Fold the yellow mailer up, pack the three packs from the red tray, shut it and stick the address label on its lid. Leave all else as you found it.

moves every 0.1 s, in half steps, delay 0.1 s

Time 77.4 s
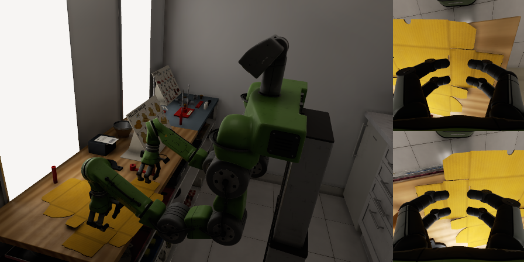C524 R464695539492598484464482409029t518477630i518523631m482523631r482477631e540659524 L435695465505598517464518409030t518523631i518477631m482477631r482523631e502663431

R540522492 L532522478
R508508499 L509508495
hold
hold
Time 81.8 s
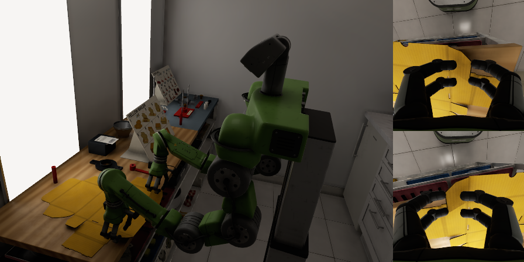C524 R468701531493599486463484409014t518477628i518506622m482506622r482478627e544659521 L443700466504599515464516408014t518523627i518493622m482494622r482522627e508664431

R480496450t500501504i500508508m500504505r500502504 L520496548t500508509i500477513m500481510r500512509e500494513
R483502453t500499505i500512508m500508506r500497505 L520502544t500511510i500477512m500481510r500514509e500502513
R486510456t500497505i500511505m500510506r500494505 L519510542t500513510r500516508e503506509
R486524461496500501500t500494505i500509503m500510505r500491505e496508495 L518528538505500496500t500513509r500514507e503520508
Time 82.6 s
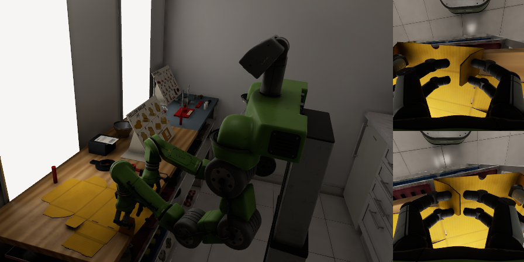C524 R461704513492597478464477410021t518481630i518518629m482518629r482481630e540665518 L450704484509597521464523409036t518529634i518477631m482477630r482528633e509666435

R502526493493500505500r500492503 L506526506508500499500t500493496r500495498
R501520497r500495502 L505522502t500496498r500495498
R502514499i500501500r500497501 L503514501t500499499r500496498
Rr500498500 Lr500497499
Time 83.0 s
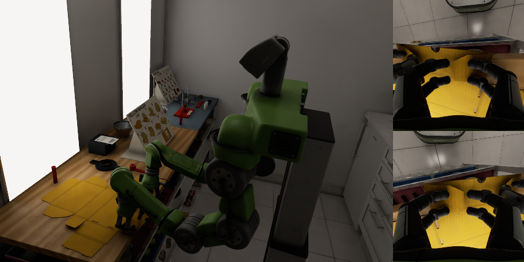C524 R461709511490596475465473411029t518477631i518522631m482523631r482474632e541667518 L451709486510596525464527411029t518522630i518477631m482477630r482525631e510669434

R503502501r500499501 L500498500t500501500
R505480507505500496500r500500501e492498501 L497478492496500501500
R508456516511500494500 L494454483491500503500
R513434531513500495500r500501500 L488436466487500505500
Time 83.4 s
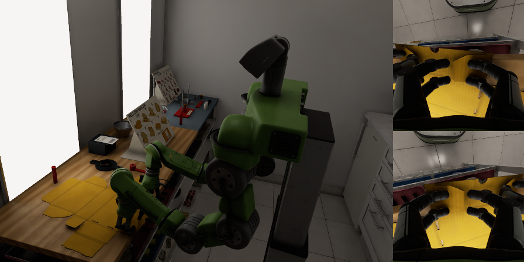C524 R461708512491597476464474410030t518477631i518523631m482523631r482474632e541667518 L451708485510596525464526410030t518523630i518477631m482477630r482522630e510669434

R519430546513500495500r500502500 L484430455487500505500
R515430554r500503499 L476430451491500503500r500501500
R502440559 L463440456
R471464561e463452522 L438466476
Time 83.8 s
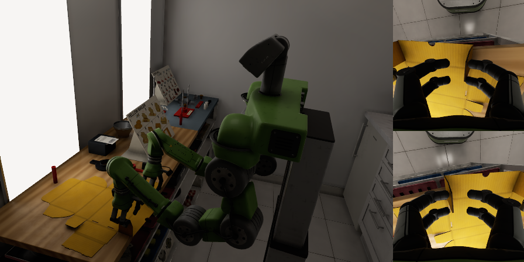C524 R464693522493598483464482409030t518477631i518523631m482523631r482476631e539657520 L446693476506598517464518409030t518523630i518477631m482477630r482522630e506657434

R443492561 L417492494
R426506561 L406506504
R424508561 L405508507
R428504560 L407504506
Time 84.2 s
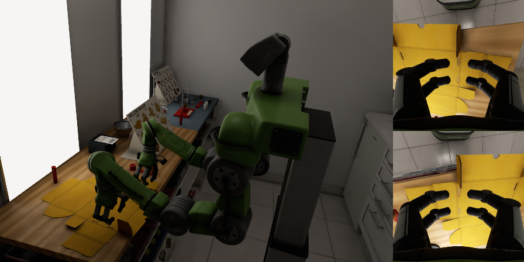C524 R454691533494598483464482409030t518477631i518523631m482523631r482477631e529652525 L431691474507598516464518409030t518523630i518477631m482477630r482523630e495654437

R432504559 L408504505
R429504557 L408504505
R429506557e457488522 L411506507e427454516
R440516547e466492519 L424516508e439460514
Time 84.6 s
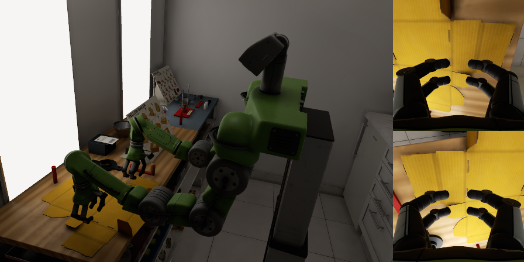C524 R439693545495598483464482409030t518477631i518523631m482523631r482477631e514648532 L412692476508598516464518409030t518523630i518477631m482477630r482523630e478649441

R451528535 L441528508
R459532528 L452534509
R462528524 L458530509
R479520514 L474520505
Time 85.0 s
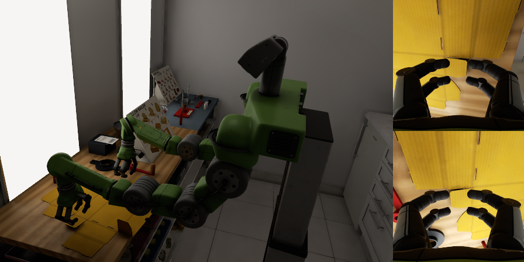C524 R428698553495598483464482409030t518477631i518523631m482523631r482477631e504644537 L398698478508598516464518409030t518523630i518477631m482477630r482523630e467642443

hold
R502500499
hold
hold
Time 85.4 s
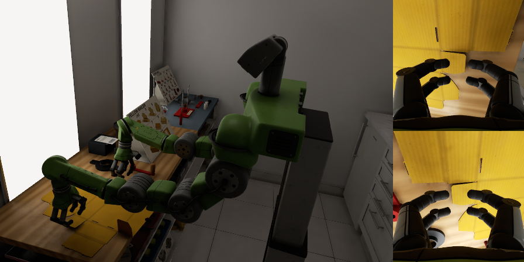C524 R425701555494598483464482409030t518477631i518523631m482523631r482477631e501644539 L394700478507598516464518409030t518523630i518477631m482477630r482523630e464641444

hold
hold
L500500500
R500500500 L500500500
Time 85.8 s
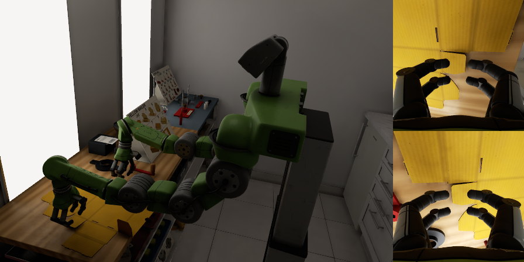C524 R425701555493598483464482409030t518477631i518523631m482523631r482477631e501644539 L394700478507598516464518409030t518523630i518477631m482477630r482523630e464641444

hold
L502498499
hold
hold
R499530498 L502532499
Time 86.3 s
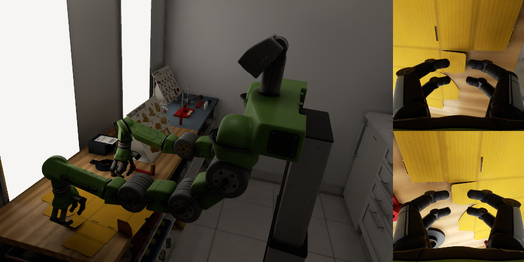C524 R424701556493598483464482409030t518477631i518523631m482523631r482477631e501644539 L394701478506598516464518409030t518523630i518477631m482477630r482523630e464641444

R499560498 L500560500
R499560496 L500560500
R499536496 L501536502
R499514492 L506514506
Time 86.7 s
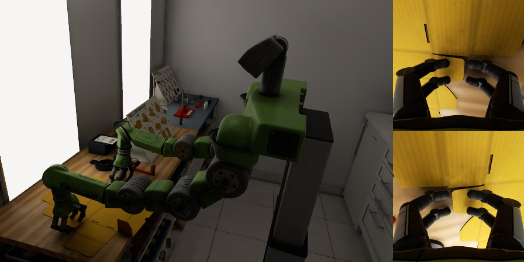C524 R423711555494598483464482409030t518477631i518523631m482523631r482477631e500646539 L393711479507598516464518409030t518523630i518477631m482477630r482523630e463643444

R502504489 L510502509
R502500487 L510496509
R499498485 L508496510
R496496484 L507496512r500499500
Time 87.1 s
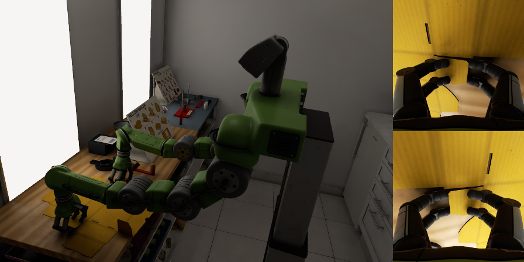C524 R423712554493598484463482409031t518476631i518523631m482523631r482476631e500647538 L394711480506598516464517408031t518524630i518477631m482477630r482524630e463644445

R496494484 L507494514t500498500r500498500
R496484482t500504499r500504499 L510484516
R497472480 L512472517t500495499r500495499
R495464474t500507498r500508498 L514464522t500493499r500493499
